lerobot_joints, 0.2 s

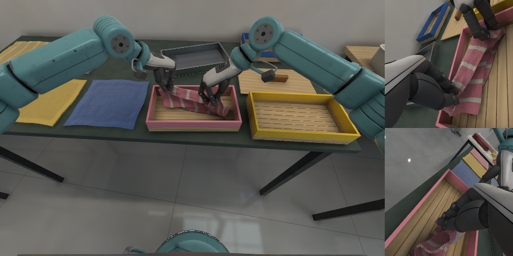R joints 85 28 -69 79 98 -73 -43, 555 -67 90, -4 0 -100, 1 100 0, 0, tips 12 45 125, 23 45 124, 4 59 125. L joints 88 32 -75 87 74 -60 6, 615 87 95, 0 0 -100, -68 73 0, 0, tips 14 -39 125, 22 -52 126, 4 -55 125. Torso joints 206. Base. Head 0 55. Camera 184 0 468, 57 0 -82, 0 -100 0
{"right_j1.pos": 85.2, "right_j2.pos": 27.6, "right_j3.pos": -69.0, "right_j4.pos": 79.4, "right_j5.pos": 98.4, "right_j6.pos": -72.7, "right_j7.pos": -42.9, "right_grip.pos": 0, "right_thumb_x.pos": 12.3, "right_thumb_y.pos": 45.5, "right_thumb_z.pos": 124.5, "right_index_x.pos": 22.8, "right_index_y.pos": 44.8, "right_index_z.pos": 123.8, "right_middle_x.pos": 4.4, "right_middle_y.pos": 59.5, "right_middle_z.pos": 124.8, "left_j1.pos": 88.3, "left_j2.pos": 31.7, "left_j3.pos": -74.6, "left_j4.pos": 86.5, "left_j5.pos": 73.6, "left_j6.pos": -60.0, "left_j7.pos": 6.1, "left_grip.pos": 0, "left_thumb_x.pos": 13.8, "left_thumb_y.pos": -38.8, "left_thumb_z.pos": 125.0, "left_index_x.pos": 21.6, "left_index_y.pos": -52.2, "left_index_z.pos": 126.2, "left_middle_x.pos": 3.9, "left_middle_y.pos": -55.2, "left_middle_z.pos": 124.6, "t1.pos": 206.5, "forward.pos": 0.0, "left.pos": 0.0, "turn_left.pos": 0.0, "pan.pos": 0.1, "tilt.pos": 54.9}

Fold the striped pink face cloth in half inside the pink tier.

{"right_j1.pos": 86.8, "right_j2.pos": 29.7, "right_j3.pos": -67.8, "right_j4.pos": 82.1, "right_j5.pos": 98.7, "right_j6.pos": -73.8, "right_j7.pos": -40.2, "right_grip.pos": 0, "right_thumb_x.pos": 16.6, "right_thumb_y.pos": 65.0, "right_thumb_z.pos": 116.9, "right_index_x.pos": 19.8, "right_index_y.pos": 35.5, "right_index_z.pos": 119.4, "right_middle_x.pos": 4.8, "right_middle_y.pos": 52.8, "right_middle_z.pos": 122.6, "left_j1.pos": 90.0, "left_j2.pos": 32.8, "left_j3.pos": -73.0, "left_j4.pos": 88.1, "left_j5.pos": 77.3, "left_j6.pos": -62.5, "left_j7.pos": 2.6, "left_grip.pos": 0, "left_thumb_x.pos": 19.3, "left_thumb_y.pos": -71.6, "left_thumb_z.pos": 109.2, "left_index_x.pos": 18.8, "left_index_y.pos": -29.8, "left_index_z.pos": 115.1, "left_middle_x.pos": 4.1, "left_middle_y.pos": -46.9, "left_middle_z.pos": 120.4, "t1.pos": 206.5, "forward.pos": 0.0, "left.pos": 0.0, "turn_left.pos": 0.0, "pan.pos": 0.0, "tilt.pos": 54.9}
